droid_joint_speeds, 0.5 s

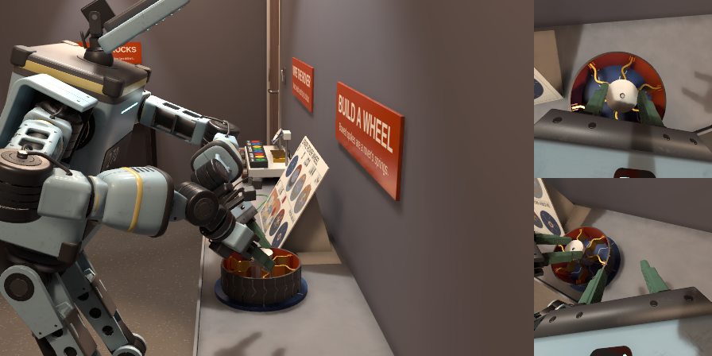R joints 81 84 -80 120 -99 31 -3, 470 -334 153, 55 44 -71, 62 -78 0, 60. L joints 90 -6 -95 87 -146 78 81, 473 -164 103, 58 -20 -79, -33 -94 0, 51. Torso joints 467. Camera 496 -1443 630, -1 96 -27, 100 1 0

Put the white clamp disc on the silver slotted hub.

[0.00, 0.00, 0.00, 0.00, 0.00, 0.00, 0.00, 0.45, -0.04, -0.01, -0.03, -0.04, -0.04, -0.04, 0.01, 0.63, 0.000]
